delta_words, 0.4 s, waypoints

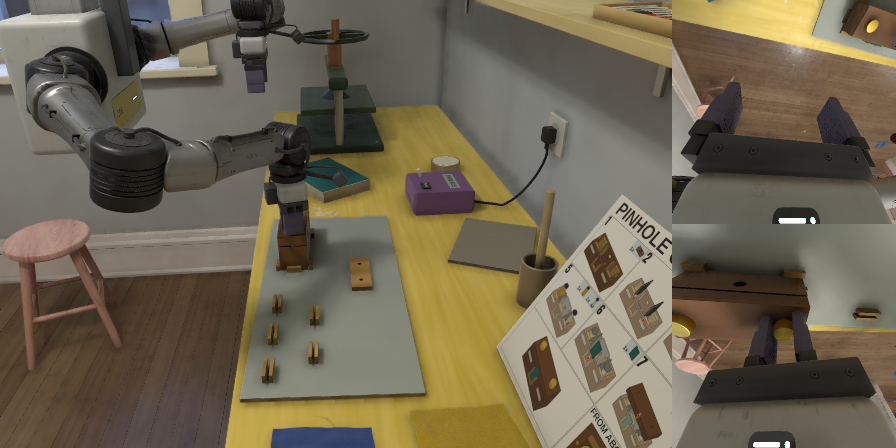R -103 507 990, 0 100 0, 26 0 -96, 22. L -189 285 1283, 0 100 0, 6 0 -100, 94. Base. Camera 607, -1 46 89, 100 3 0

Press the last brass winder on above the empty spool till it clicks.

R down 4 tipaway 0 open 18 L right 0 B500500500
